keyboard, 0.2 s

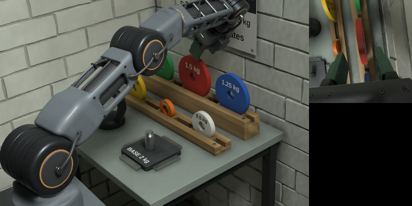R 97 549 1377, -37 80 47, 79 0 62, 52. Base. Camera 759, -4 46 89, 100 8 0

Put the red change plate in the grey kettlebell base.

> a3 f10 w4
